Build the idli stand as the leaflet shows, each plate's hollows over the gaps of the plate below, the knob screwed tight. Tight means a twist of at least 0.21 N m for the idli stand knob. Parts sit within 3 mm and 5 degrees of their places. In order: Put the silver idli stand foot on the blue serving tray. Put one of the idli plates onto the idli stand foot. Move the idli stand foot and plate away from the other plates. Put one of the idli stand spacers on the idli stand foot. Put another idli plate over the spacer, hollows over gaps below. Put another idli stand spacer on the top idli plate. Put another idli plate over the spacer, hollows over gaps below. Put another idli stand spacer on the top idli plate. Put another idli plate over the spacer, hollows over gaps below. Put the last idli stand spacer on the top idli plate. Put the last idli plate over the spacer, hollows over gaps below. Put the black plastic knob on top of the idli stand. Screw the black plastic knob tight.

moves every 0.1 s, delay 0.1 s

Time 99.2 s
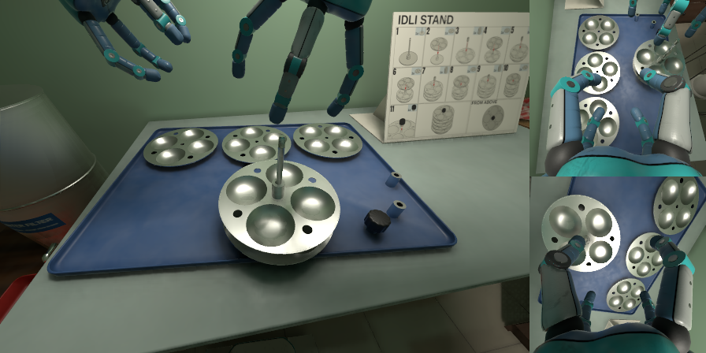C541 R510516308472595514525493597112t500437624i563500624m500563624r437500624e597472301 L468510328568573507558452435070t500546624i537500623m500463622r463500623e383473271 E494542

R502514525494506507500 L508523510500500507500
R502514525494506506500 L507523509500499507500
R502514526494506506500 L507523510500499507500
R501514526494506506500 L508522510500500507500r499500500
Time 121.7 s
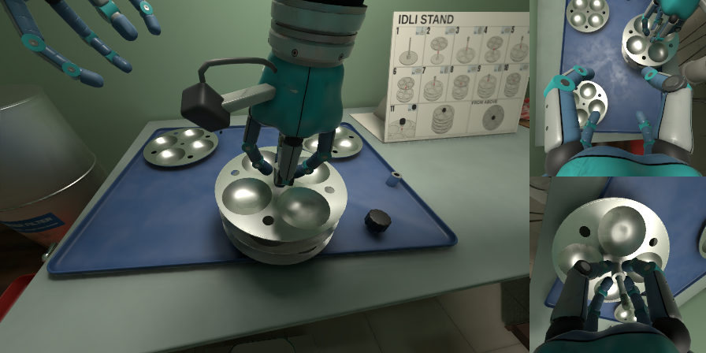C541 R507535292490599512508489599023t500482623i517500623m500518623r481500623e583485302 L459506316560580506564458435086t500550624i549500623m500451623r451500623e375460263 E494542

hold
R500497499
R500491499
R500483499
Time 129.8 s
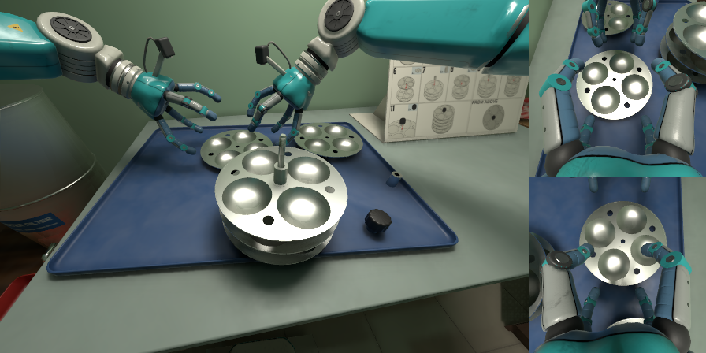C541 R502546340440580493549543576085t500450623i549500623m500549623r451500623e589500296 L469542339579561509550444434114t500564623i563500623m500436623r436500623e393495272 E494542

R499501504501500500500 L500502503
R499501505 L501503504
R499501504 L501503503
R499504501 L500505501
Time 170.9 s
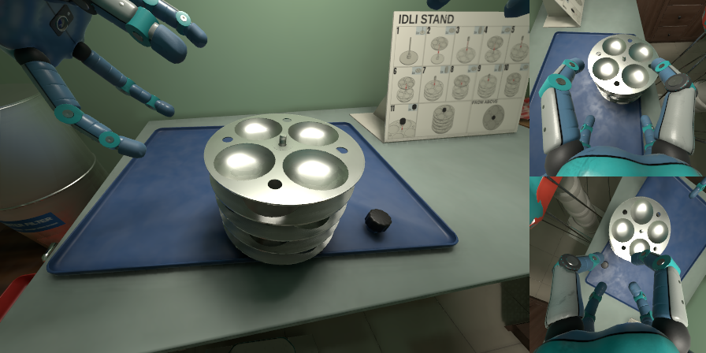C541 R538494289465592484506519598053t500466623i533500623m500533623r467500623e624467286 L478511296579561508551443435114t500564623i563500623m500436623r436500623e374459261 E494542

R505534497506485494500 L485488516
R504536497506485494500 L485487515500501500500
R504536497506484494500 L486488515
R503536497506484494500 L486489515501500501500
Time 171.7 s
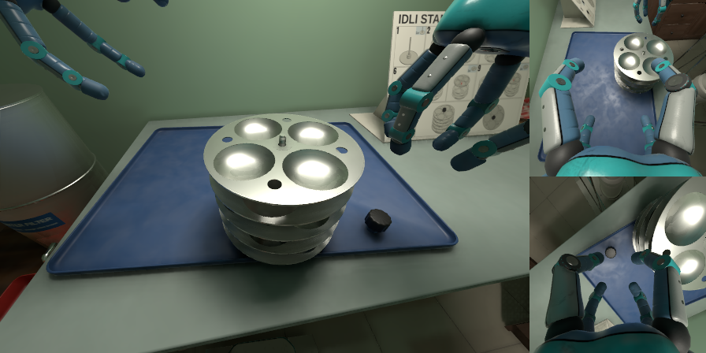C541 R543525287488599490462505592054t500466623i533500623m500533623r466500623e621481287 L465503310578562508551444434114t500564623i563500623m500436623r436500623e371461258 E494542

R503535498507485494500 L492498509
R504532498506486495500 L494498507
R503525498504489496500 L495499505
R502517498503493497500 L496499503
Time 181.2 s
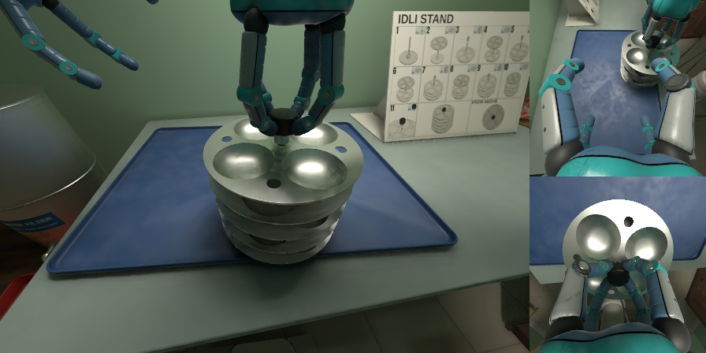C541 R507519293500600501566501425024t500482622i519500623m500520622r481500623e578472305 L460502316578562507550444434114t500564623i563500623m500436623r436500623e371461258 E494542

R500505499500554500500i470498482r530498482
R500506499500554500500i470498482r530498482
R500506499500555500500i470498482r530498482
R500505499500555500500i470498482r530498482
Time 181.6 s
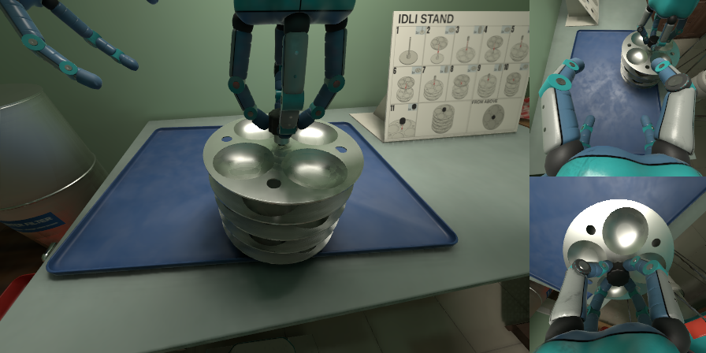C541 R507519293500600501492501400024t500482622i519500623m500520622r481500623e578473305 L460502316578562507550444434114t500564623i563500623m500436623r436500623e371461258 E494542

R500505499499555500500i470498482r530498482
R500506499499555500500i470497482r530497482
R500505499500555500500i470497482r530497482
R500505499500555500500i470497482r530497482e500503499
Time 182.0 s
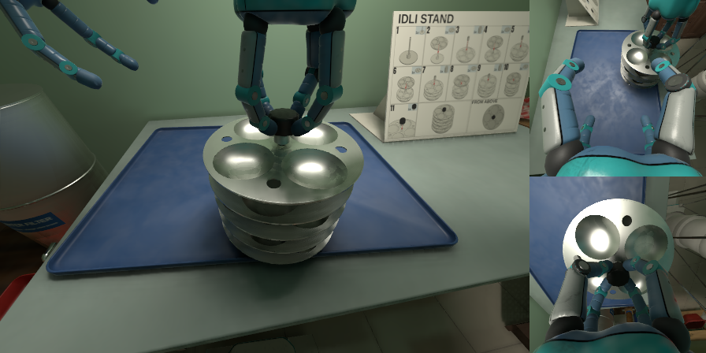C541 R507519293500600500422500437024t500482622i519500623m500520622r481500623e578475305 L460502316578562507550444434114t500564623i563500623m500436623r436500623e371461258 E494542

R500505499500555500500i470497482r530497482e503491501
R500505499500555500500i470497482r530497482e502493501
R500505499500555500500i470497482r530497482
R500505499500554500500i470497482r530497482
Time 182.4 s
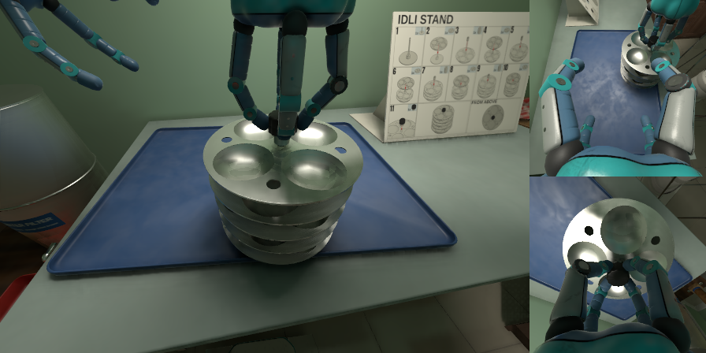C541 R507519292500600500401500513024t500482622i519500623m500520622r481500623e579473305 L460502316578562507550444434114t500564623i563500623m500436623r436500623e371461258 E494542

R500505499500554500500i470497482r530497482
R500505499500555500500i470497482r530497482
R500505499500555500500i470497482r530497482
R500505499500555500500i470497482r530497482
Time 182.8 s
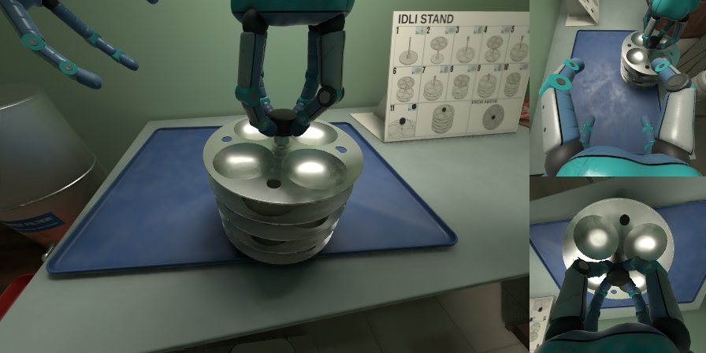C541 R507519292500600500440500580024t500482622i519500623m500520622r481500623e578474305 L460502316578562507550444434114t500564623i563500623m500436623r436500623e371461258 E494542

R500505499500555500500i470497482r530497482e501500500
R500505500501555500500i470497482r530497482e502492501
R500505500501555500500i470497482r530497482
R500505500500555500500i470497482r530497482
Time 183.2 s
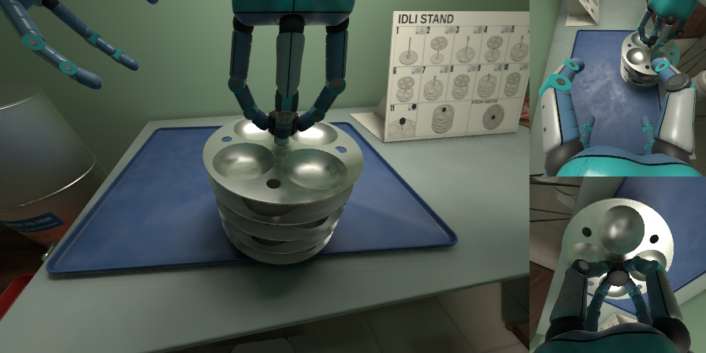C541 R507519292500600500516500599024t500482622i519500623m500520622r481500623e578473305 L460502316578562507550444434114t500564623i563500623m500436623r436500623e371461258 E494542

R500505500500555500500i470497482r530497482
R500504500500551500500i470497482r530497482
R500502499500532500500i470497482r530497482
R500499499500513500500i470497482r530497482
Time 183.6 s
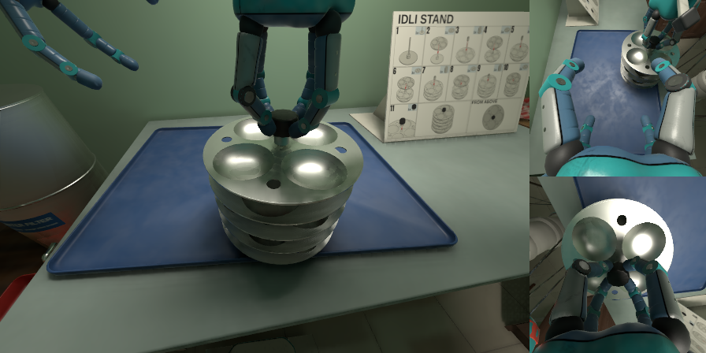C541 R507519292500600500581500558024t500482622i519500623m500520622r481500623e578475305 L460502316578562507550444434114t500564623i563500623m500436623r436500623e371461258 E494542

Ri470497482r530497482
R500499499i470497481m501471481r530497481
Ri470497481r530497481
Ri470497481r530497481
Rt500516491i476498487m500477487r524498487
Rt500506498i491499497m500492497r509499497
Rt500499500i501500500m500501500r499500500
Rt500498500i502500500m500502500r498500500
Rt500497500i503500500m500503500r497500500
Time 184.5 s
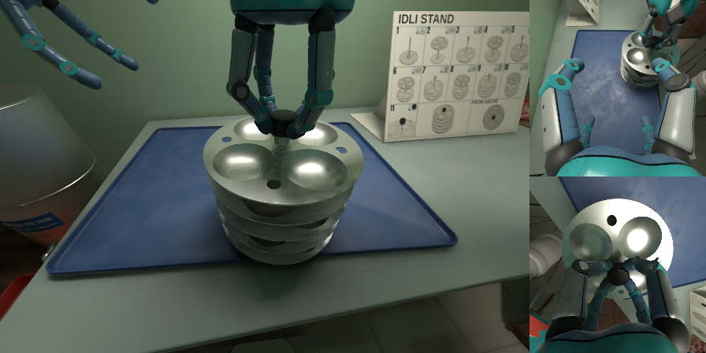C541 R507519292500600500587500549027t500480623i520500623m500521623r480500623e578475304 L460502316578562507550444434114t500564623i563500623m500436623r436500623e371461258 E494542

Rt500497500i503500500m500503500r497500500
hold
Rt500498500i503500500m500501500r497500500
Rt500498500m500501500
Rt500498500i502500500
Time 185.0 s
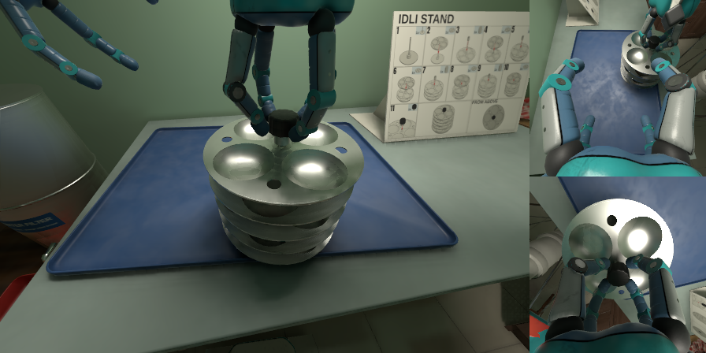C541 R507519292500600500587500549035t500476623i524500623m500525623r475500623e578475304 L460502316578562507550444434114t500564623i563500623m500436623r436500623e371461258 E494542

R500499499501496500500r499500500
R500499499500477500500
R501499499500456500500m500501501
R501499500500446500500
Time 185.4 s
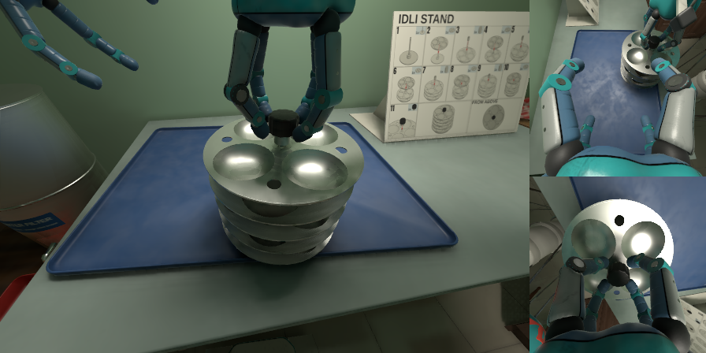C541 R507519292500600500574500567037t500475623i526500623m500525623r474500623e578475305 L460502316578562507550444434114t500564623i563500623m500436623r436500623e371461258 E494542

R500498500500444499500t500499500m500501500
R500498499500445499500
R500499499499445500500
R500499499499445500500
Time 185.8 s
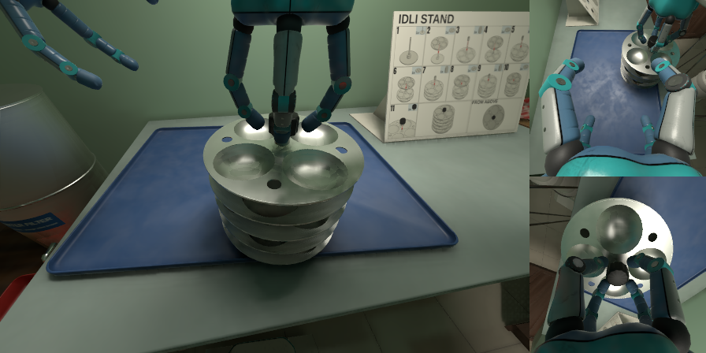C541 R507519292500600500500500600039t500474623i526500623m500526623r474500623e578473305 L460502316578562507550444434114t500564623i563500623m500436623r436500623e371461258 E494542

R500499499500444500500
R500499499500444500500
R500498499500445499500
R500498499500445499500
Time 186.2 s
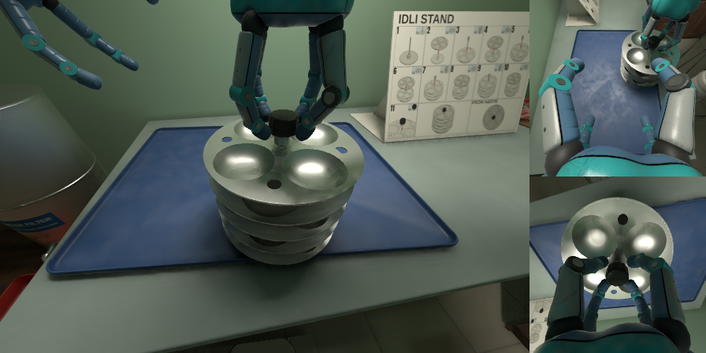C541 R507519292499600500426500568039t500474623i526500623m500526623r474500623e579472305 L460502316578562507550444434114t500564623i563500623m500436623r436500623e371461258 E494542

R500499499499445500500e499495500
R500499499499444500500
R500499500500444500500
R500499499500444500500
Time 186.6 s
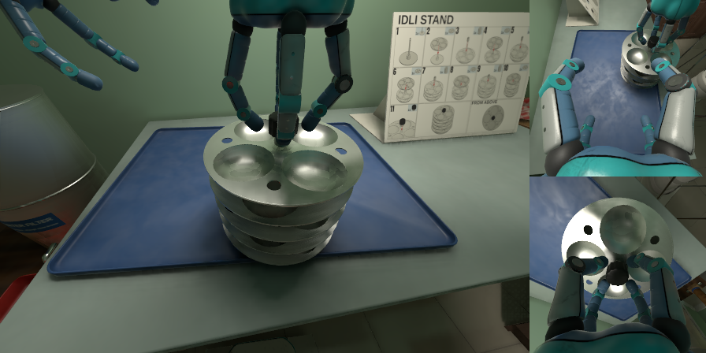C541 R507519292500600499400500491039t500474623i526500623m500526623r474500623e579471305 L460503316578562507550444434114t500564623i563500623m500436623r436500623e371461258 E494542

R500498499500445500500
R501498499500445499500
R501499499500445499500
R500499499500444500500
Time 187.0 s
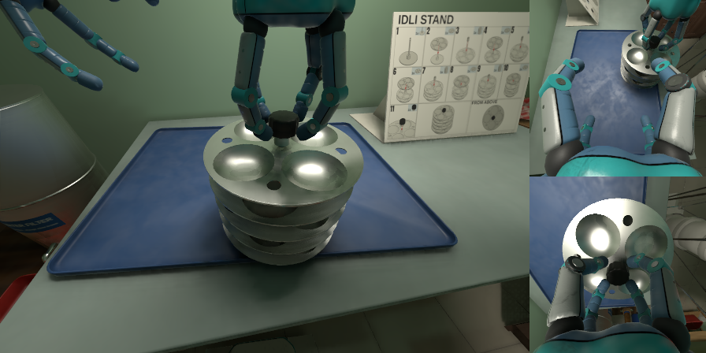C541 R507519292501600500439500421039t500474623i526500623m500526623r474500623e578470305 L460503316578562507550444434114t500564623i563500623m500436623r436500623e371461258 E494542

R500499499500444500500
R500499499500444500500
R500499499500445500500
R500498499500445500500
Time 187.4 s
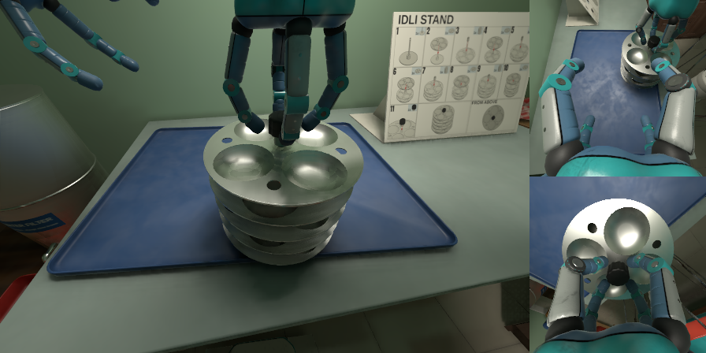C541 R507520292500600500518500402039t500474623i526500623m500526623r474500623e578469305 L460503316578562507550444434114t500564623i563500623m500436623r436500623e371461258 E494542

R500498499500445499500
R500499499500445499500
R500499499499445500500
R500499500499444500500
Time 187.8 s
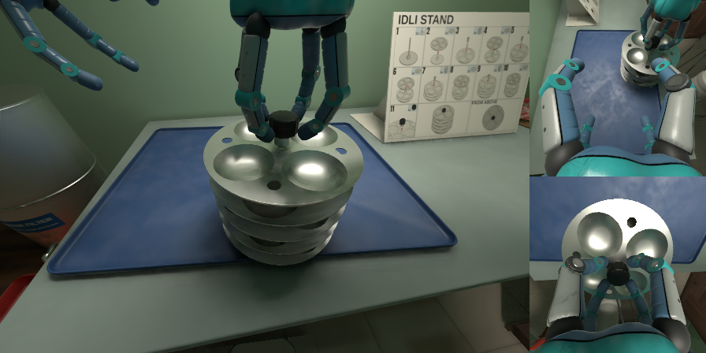C541 R507520292501600501584500446039t500474623i526500623m500526623r474500623e578468305 L460503316578562507550444434114t500564623i563500623m500436623r436500623e371461258 E494542

R501499500500448500500
R500498499500467500500
R500498499
hold
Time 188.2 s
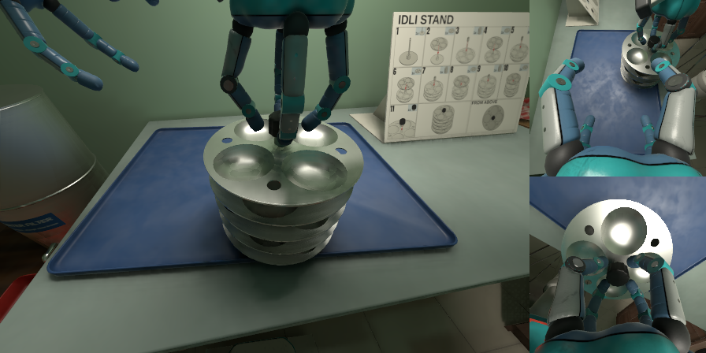C541 R507519292500600500600500503039t500474623i526500623m500526623r474500623e579468305 L460503316578562507550444434114t500564623i563500623m500436623r436500623e371461258 E494542

hold
Rt500504500i495500500m500495500r505500500
hold
Rt500504500i495500500r506500500
Rt500504500i494500500m500495500r506500500
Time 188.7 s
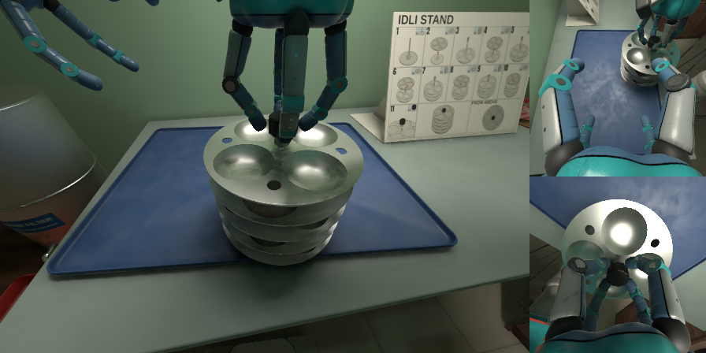C541 R507519292500600500600500503032t500477623i522500623m500523623r478500623e579468305 L460503316578562507550444434114t500564623i563500623m500436623r436500623e371461258 E494542

Rt500504501i494500500m500495500r501500500
Rt500504500i499500499m500501500r500500499
Rt500504498i491500496m500492497r510500496
Rt500511493i480500489m500480490r523500489
Rt500515492i476500487m500475487r527500486
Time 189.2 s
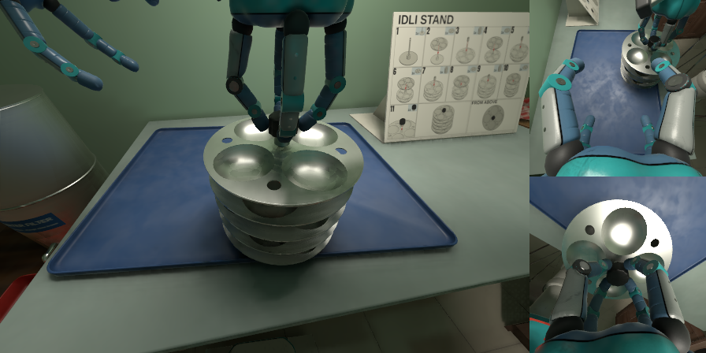C541 R507519292500600500600500503027t500480623i520500623m500521623r479500623e579468305 L460503316578562507550444434114t500564623i563500623m500436623r436500623e371461258 E494542

Rm500477487
R500500499t500514493i476500487m500477487
R500503499m500476487r526500486
R500504499500512500500t500515492i475500486m500476486r527500485e499500500
R501505499500534500500t500517491i473500484m500473484r529500483
R501505499500550500500t500518489i470500481m500470481r532500480
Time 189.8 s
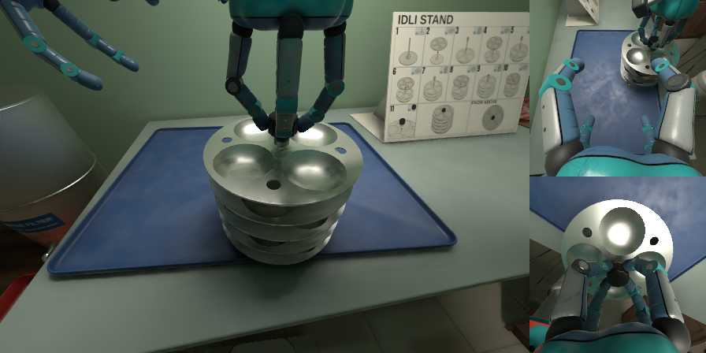C541 R507520293500600500599500490025t500481622i519500623m500520623r480500623e578468305 L460502316578562507550444434114t500564623i563500623m500436623r436500623e371461258 E494542

R500505499500556500500t500519489i470500480r532500479
R500505499500556500500
R500505498501556500500r532500480
R500505498501556500500
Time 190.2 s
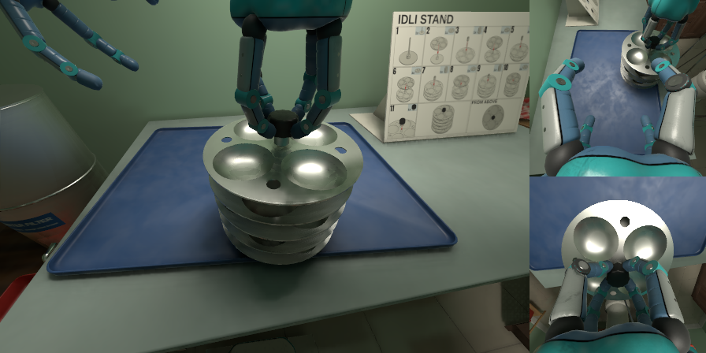C541 R507520293500600500561500421025t500482622i518500622m500520622r480500623e578468305 L460502316578562507550444434114t500564623i563500623m500436623r436500623e371461258 E494542

R500505498500557500500
R500505499500557500500
R499505499500556500500
R499504499500556500500
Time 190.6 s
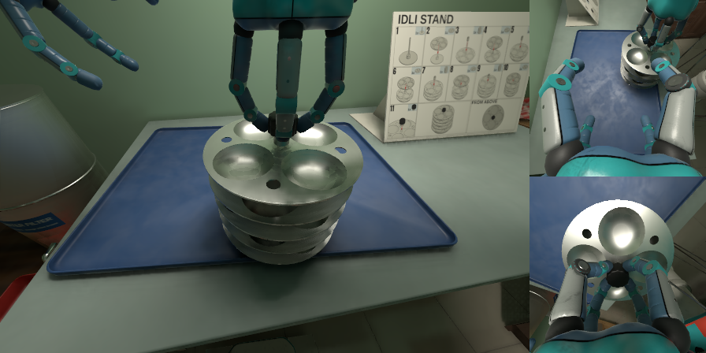C541 R507520293501600500482500402025t500482622i518500622m500520622r480500623e578470305 L460502316578562507550444434114t500564623i563500623m500436623r436500623e371461258 E494542

R499504499500556500500
R499505499501556500500
R499505499501556500500
R499504499500556500500
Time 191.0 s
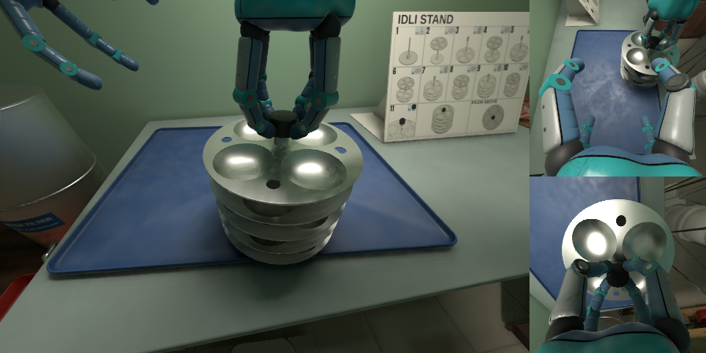C541 R507520292500600500416500446025t500482622i518500622m500520622r480500623e578471305 L460502316578562507550444434114t500564623i563500623m500436623r436500623e371461258 E494542

R499504500500557500500
R499504500500557500500
R499504500501557500500
R499504500501556500500i470501481m499470481r532501480
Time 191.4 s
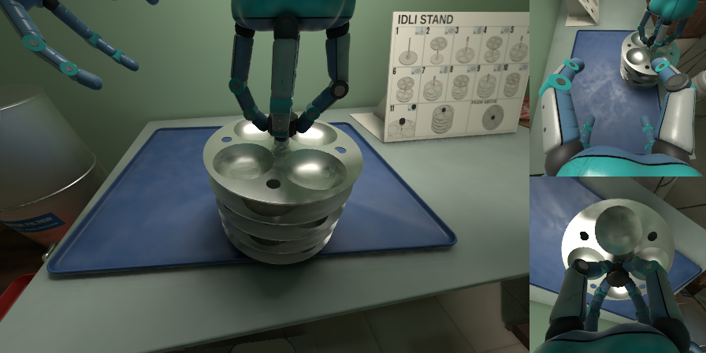C541 R507520292500600500404500526025t500482622i518500622m500520622r480500623e578473305 L460502316578562507550444434114t500564623i563500623m500436623r436500623e371461258 E494542

R500504500500556500500
R500504500500556501500
R500504500500556500500
R500504500500557500500i471501481m499470481r532501480
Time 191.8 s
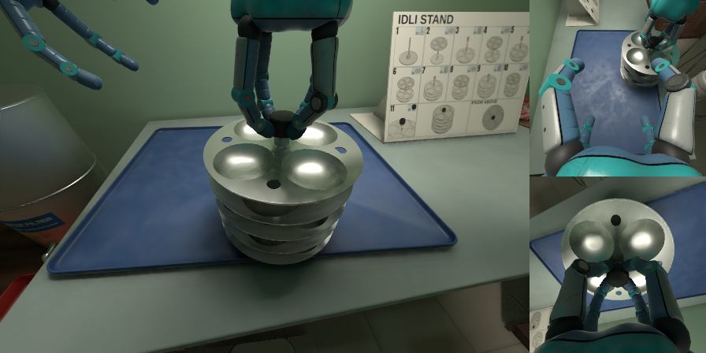C541 R507520292499600500454500589025t500482622i518500622m500520622r480500623e578475305 L460502316578562507550444434114t500564623i563500623m500436623r436500623e371461258 E494542

R500504500500557500500i471501481m499470481r532501480
R501504500500556500500i471501481m499470481r532501480e502500500
R501504500500556500500i471501481m499470481r532501480e502492501
R501504500501557500500i471501481m499470481r532501480e500497500
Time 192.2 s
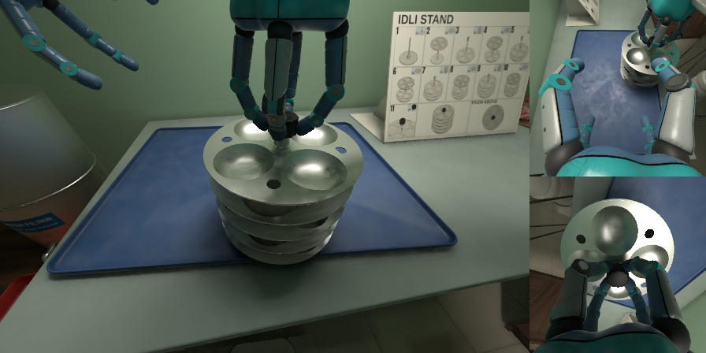C541 R507520292499600500534500594025t500482622i518500622m500520622r480500623e578476304 L460502316578562507550444434114t500564623i563500623m500436623r436500623e371461258 E494542

R501504500501556500500i471501481m499470481r532501480e501502500
R501502499500544500500i471501481m499470481r532501480e502504500
R501499499500522500500i471502482m499470481r532501481
R501498499500506500500i470502481m499470480r532502480
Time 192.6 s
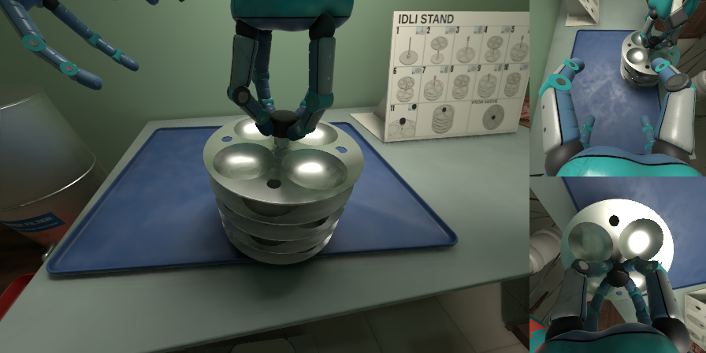C541 R507520292500600500586500550025t500482622i518500622m500520622r480500623e578474305 L460502316578562507550444434114t500564623i563500623m500436623r436500623e371461258 E494542

Ri471502481m499470480r532502480
Ri470502481m499470481r532502480
Ri470502481m498470481r532502480
Ri470502481m498470481r532502480
Rt500510495i484501492m499483492r518501492
Rt500501500i499500500m500499500r501500500
Rt500499500i501500500m500501500r499500500
Rt500498500i502500500m500502500r498500500
Rt500497499i503500499m500503499r497500499
hold
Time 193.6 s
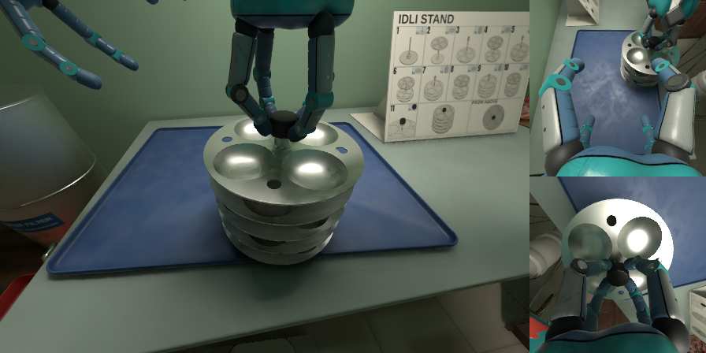C541 R507519292500600500587500549030t500479622i521500623m500522623r478500624e578474305 L460502316578562507550444434114t500564623i563500623m500436623r436500623e371461258 E494542

Rt500498500m500502500r498500500
Ri503500500r497500500
R500499499500488500500t500498501m500501500
R500499499500466500500t500498501
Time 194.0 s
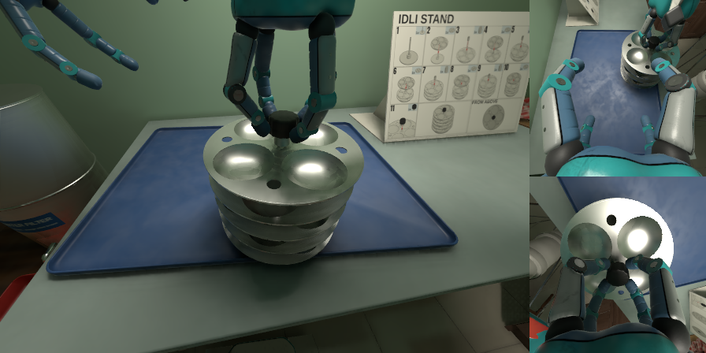C541 R507520292500600500587500549034t500477622i524500622m500525623r475500623e578474305 L460502316578562507550444434114t500564623i563500623m500436623r436500623e371461258 E494542

R500498499500450500500t500498501i502500501m500501501
R500498499499445500500
R500499499499445500500
R500499500500445500500
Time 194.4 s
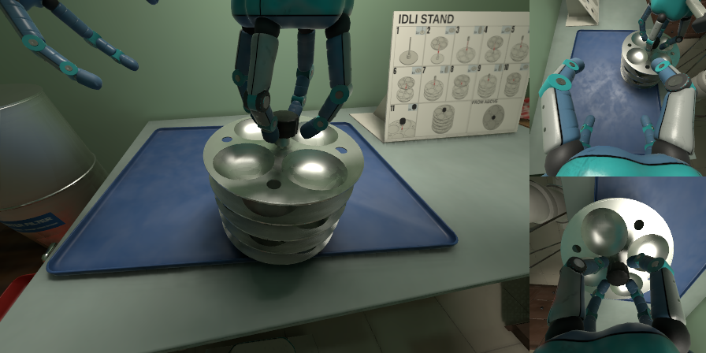C541 R507519292500600500541500591038t500475623i526500623m500526623r474500623e579473305 L460502316578562507550444434114t500564623i563500623m500436623r436500623e371461258 E494542

R500498499500445500500
R500498499500444499500
R500499499500445499500
R500499499500445500500
